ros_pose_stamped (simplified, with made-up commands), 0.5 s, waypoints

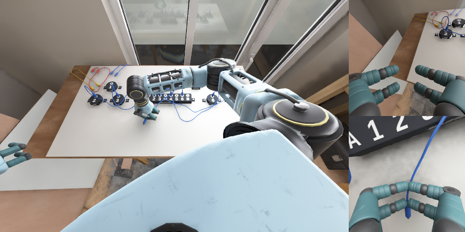R 434 -61 28, 0 0 -100, -74 -67 0, 0, tips 19 -4 109, 19 9 107, -19 8 108, -19 -7 108. L 460 395 182, 78 0 -62, -18 -95 -23, 26, tips 19 21 109, 19 -21 109, -19 -21 109, -19 21 109. Base. Head -30 61. Camera 109 -31 575, 41 -24 -88, -51 -86 0
right_pose: {position: {x: 0.4336, y: -0.0609, z: 0.0279}, orientation: {x: 0.914, y: -0.405, z: 0.000, w: 0.002}}
right_gripper: {position: 0.0000}
right_thumb: {thumb_x: 0.0186, thumb_y: -0.0038, thumb_z: 0.1086}
right_index: {index_x: 0.0186, index_y: 0.0086, index_z: 0.1073}
right_middle: {middle_x: -0.0186, middle_y: 0.0084, middle_z: 0.1085}
right_ring: {ring_x: -0.0186, ring_y: -0.0074, ring_z: 0.1084}
left_pose: {position: {x: 0.4603, y: 0.3948, z: 0.1821}, orientation: {x: -0.891, y: 0.135, z: -0.429, w: 0.066}}
left_gripper: {position: 0.0258}
left_thumb: {thumb_x: 0.0185, thumb_y: 0.0210, thumb_z: 0.1091}
left_index: {index_x: 0.0186, index_y: -0.0210, index_z: 0.1091}
left_middle: {middle_x: -0.0186, middle_y: -0.0206, middle_z: 0.1088}
left_ring: {ring_x: -0.0186, ring_y: 0.0208, ring_z: 0.1090}
base: {forward: 0.0000, left: 0.0000, turn_left: 0.000}
head: {pan: -0.530, tilt: 1.073}

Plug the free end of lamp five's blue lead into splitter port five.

right_pose: {position: {x: 0.4339, y: -0.0610, z: 0.0083}, orientation: {x: 0.914, y: -0.405, z: 0.000, w: 0.000}}
right_thumb: {thumb_x: 0.0186, thumb_y: -0.0020, thumb_z: 0.1068}
right_index: {index_x: 0.0186, index_y: 0.0065, index_z: 0.1066}
right_middle: {middle_x: -0.0186, middle_y: 0.0058, middle_z: 0.1070}
right_ring: {ring_x: -0.0186, ring_y: -0.0042, ring_z: 0.1064}
left_pose: {position: {x: 0.4597, y: 0.3941, z: 0.1826}, orientation: {x: -0.890, y: 0.140, z: -0.429, w: 0.068}}
left_gripper: {position: 0.0255}
left_thumb: {thumb_x: 0.0185, thumb_y: 0.0207, thumb_z: 0.1090}
left_index: {index_x: 0.0186, index_y: -0.0206, index_z: 0.1090}
left_middle: {middle_x: -0.0186, middle_y: -0.0206, middle_z: 0.1087}
left_ring: {ring_x: -0.0186, ring_y: 0.0215, ring_z: 0.1089}
base: {forward: 0.0001, left: 0.0001, turn_left: 0.001}
head: {pan: -0.529, tilt: 1.073}
